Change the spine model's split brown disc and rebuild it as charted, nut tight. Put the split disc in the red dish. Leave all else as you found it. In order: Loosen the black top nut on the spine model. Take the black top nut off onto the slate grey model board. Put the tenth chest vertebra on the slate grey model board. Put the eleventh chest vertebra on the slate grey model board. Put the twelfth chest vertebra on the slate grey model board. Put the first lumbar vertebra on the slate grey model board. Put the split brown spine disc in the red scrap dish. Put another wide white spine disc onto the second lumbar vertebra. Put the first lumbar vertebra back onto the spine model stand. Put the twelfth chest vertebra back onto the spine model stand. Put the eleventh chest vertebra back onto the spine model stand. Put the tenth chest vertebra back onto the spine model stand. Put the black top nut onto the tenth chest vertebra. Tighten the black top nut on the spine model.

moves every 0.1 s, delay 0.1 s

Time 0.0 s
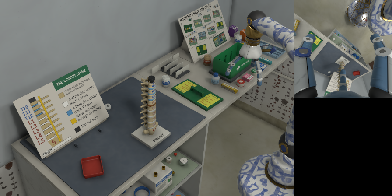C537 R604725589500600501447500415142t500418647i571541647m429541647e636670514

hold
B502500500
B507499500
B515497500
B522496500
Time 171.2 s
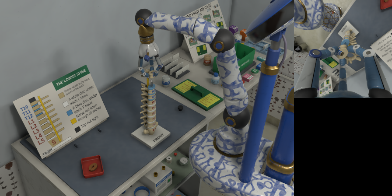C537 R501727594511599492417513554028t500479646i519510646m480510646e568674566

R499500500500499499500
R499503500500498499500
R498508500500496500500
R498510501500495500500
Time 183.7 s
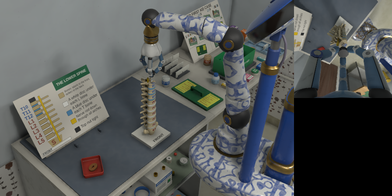C537 R501725594500600500579500438025t500480647i518510647m481511646e576671564

R500507500
R500513500
R500514500
R500510500
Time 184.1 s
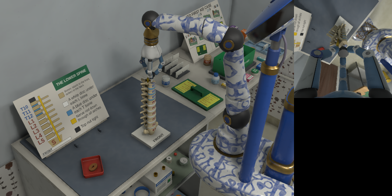C537 R501728594500600500578499438025t500480647i518510647m481511646e576671564

hold
R500501500
hold
hold
R500502500501507500500
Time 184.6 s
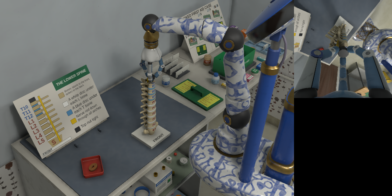C537 R501731594500600500578500438025t500480647i518510647m481511646e576671564

R500504500501515500500
R500504500500519500500
R500502500500521500500i492498497m506496498
R500502500500533500500
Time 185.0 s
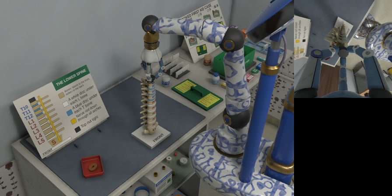C537 R501732594500600500566500425025t500480647i518509646m482511646e576671563

R500502500500547500500
R500502500501554500500
R500501500501554500500
R500501500500555500500
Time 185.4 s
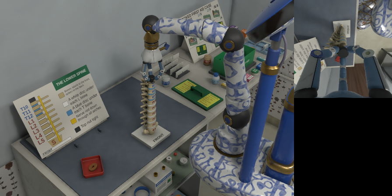C537 R501732594500600500522500402025t500480647i518510646m481510646e576671563

R500502500500555500500
R499502500500555500500
R499501500500555500500
R499501500500555500500
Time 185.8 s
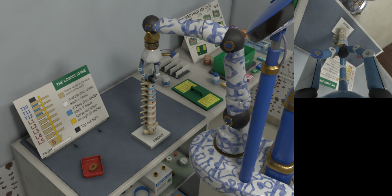C537 R501732594499600500438500422025t500480647i518510646m481510647e576671562

R499502500500555499500
R500501500500555499500
R499501500500555500500
R500502500500554500500t500507497i492499497m504491497
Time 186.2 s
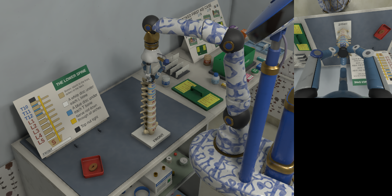C537 R501732594500600500401500490026t500480647i518510646m483513647e576671562

R501502501500554499500i493500498m502488497
R501502501500555499500i495500499
R501502501500555500500
R501501501500555500500
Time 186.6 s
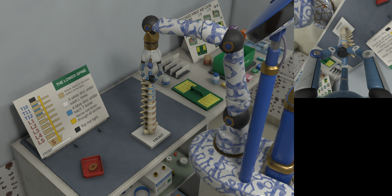C537 R501732594500600500422499563025t500479647i516511646m486515645e576671561

R501501501500555499500i497497498m501489498
R502501500500555499500
R502501500500555500500
R501501500500556500500
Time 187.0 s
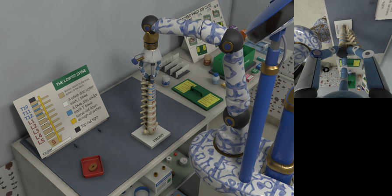C537 R501732594500600500491500600025t500479647i516511646m484514646e575671561

R501501500500555500500
R501501500500555500500
R501501500500554500500t500508497i491503498m505492497
R501501500500555499500
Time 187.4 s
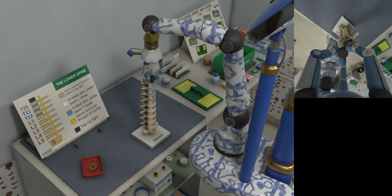C537 R501732594499600500557500582026t500480647i520505646m481511647e575671561

R501501500500555499500
R501501499500555499500
R501501499500551500500t500505498i495501499m505494498
R501501499500533500500t500502499i498500499m502498499
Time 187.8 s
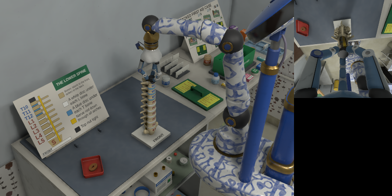C537 R501732594500600500600500507025t500481647i518508646m480511647e575671560

Rt500499500i501499500m500501500
R500501499500502499500t500499500i501500500m499501500
R500500499t500498500i501501500m498501500
R500500499t500498500i502501500m497501500
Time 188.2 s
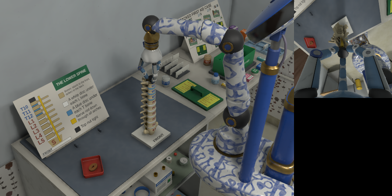C537 R501732594500600500598500478028t500479647i520507646m479512647e575671560

Rt500494500i504503500m496502500
Rt500495500i504505500m498501500
hold
Ri500503501
